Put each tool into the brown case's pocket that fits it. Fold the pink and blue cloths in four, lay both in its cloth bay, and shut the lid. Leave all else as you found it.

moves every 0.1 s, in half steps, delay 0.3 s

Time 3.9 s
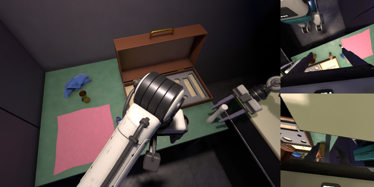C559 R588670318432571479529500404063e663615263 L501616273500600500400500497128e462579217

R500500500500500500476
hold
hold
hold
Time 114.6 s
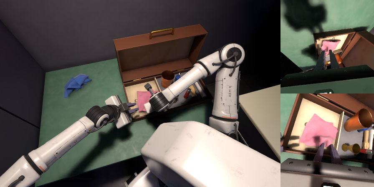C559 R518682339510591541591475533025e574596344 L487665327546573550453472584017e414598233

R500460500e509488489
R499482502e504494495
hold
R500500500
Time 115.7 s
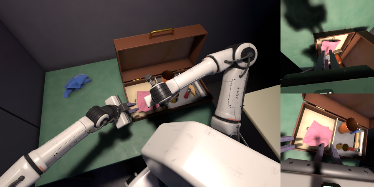C559 R518667339510590541591475533025e579591339 L487665327546573550453472584017e415598233

R494500499 L495500498500498500500 B500500492
R492500499500498500500 L493500497 B500500490
R489500500500498500500 L491500496500496500500 B500500489
R485500500500496500500 L487500494 B500500487
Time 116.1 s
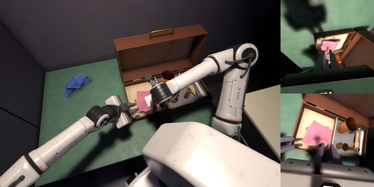C559 R518667339510590541591475533025e579591338 L488665327546573550454472584017e414599234

R483500499500494500500 L483500494500496500500 B500500485
R482500496500494500500 L484500493500494500500 B500500483
R479500497500494500500 L482500492500494500500 B500500482
R477500498499494502500 L480500491500494500500 B500500481
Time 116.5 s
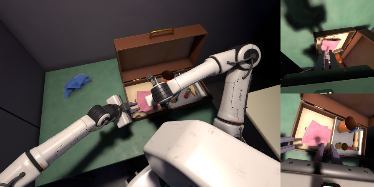C559 R519667339511590541592475531025e581590337 L489665328547573549455472585017e414598236

R473500497499494502500 L476500489500492500500 B500500480
R473500497500492500500 L475500488500492500500 B500500479
R470500498500492500500 L472500489500492500500 B500500478
R469500497500492500500 L473502488498492499500 B500500477
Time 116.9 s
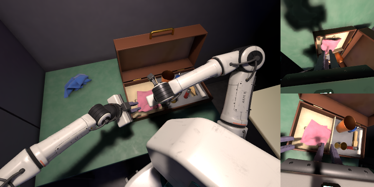C559 R520667339511591541592475531025e583590334 L490665328547573549456471585017e413597238

R469500497500490500500e475492497 L473500488500492500500 B500500476
R467500496500490500500 L471500487499492502500 B500500476
R466500498500490500500 L471500487499490502500 B500500476
R464502497500490500500 L468500488500490500500 B500500476
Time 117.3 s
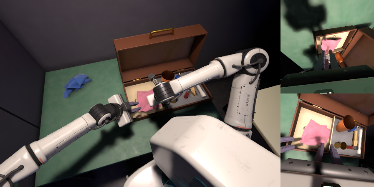C559 R521667339511591541592475530025e584590331 L491665328548573549456472585017e411597240

R464500497500490500500 L469500486500490500500 B500500476
R464500497502490501500 L466500487500490500500 B500500476
R466500498501492503500 L469500486500490500500 B500500477
R467500496499492502500 L469500486500492500500 B500500478
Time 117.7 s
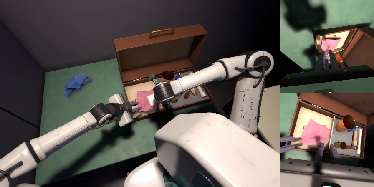C559 R522667339512591541592475530025e585589327 L491665328547573549456472585017e410595242

R465500495500490500500 L470500489500492500500 B500500479
R465500495500490500500 L471502487497492501500 B500500479
R469500497500492500500e477496496 L473500488499490502500 B500500480
R470500498500492500500 L475500488500490500500 B500500482
